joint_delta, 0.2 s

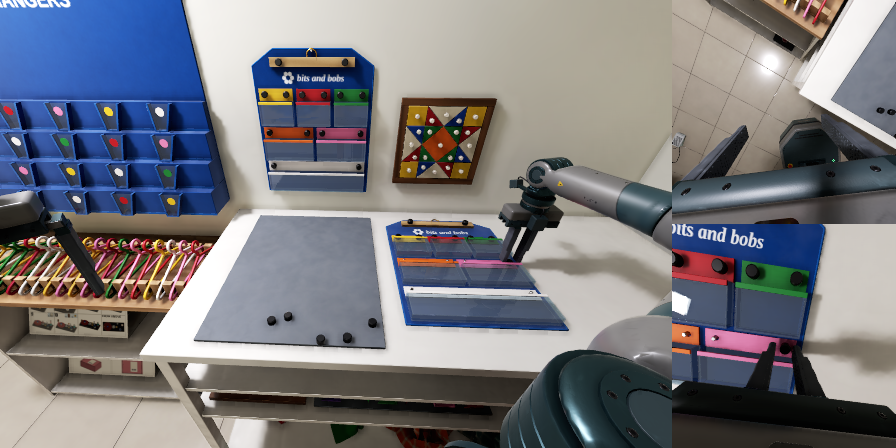R joints 91 101 -93 81 -90 88 17, 329 -814 835, 0 0 -100, -61 -80 0, 29. L joints 107 33 -90 96 105 -98 64, 608 155 1018, 0 0 -100, 0 -100 0, 128. Torso joints 597. Base. Head -35 33. Camera 127 -54 1342, 69 -48 -55, -57 -82 0

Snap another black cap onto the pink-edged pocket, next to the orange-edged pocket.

R526511521576490547565500 B500500500 E501500
